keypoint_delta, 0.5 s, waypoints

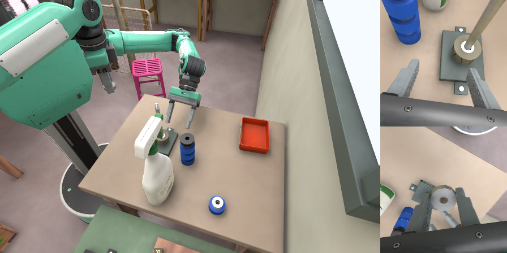R -240 364 479, 0 100 0, -34 0 94, 34. L -47 545 492, -27 68 -69, -93 1 37, 68. Base. Camera 614, 0 76 66, 100 0 0

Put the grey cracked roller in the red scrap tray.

R499500500489500531512500467 L461507500499501502499502502 B500500500
